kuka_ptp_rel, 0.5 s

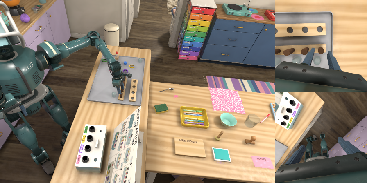R joints 140 39 -109 102 -50 97 -121, 383 -165 378, 0 0 -100, 0 -100 0, 110. L joints 89 92 -99 108 -101 71 40, 390 492 90, 19 7 -98, 38 -93 1, 42. Torso joints 413. Base. Camera 1055 -180 1084, -42 55 -72, 74 66 7

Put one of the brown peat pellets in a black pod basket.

L: PTP_REL {A1 -2.63, A2 -1.11, A3 -1.69, A4 -0.86, A5 -1.56, A6 -4.00, A7 1.68}
L: GRIP(35.3)
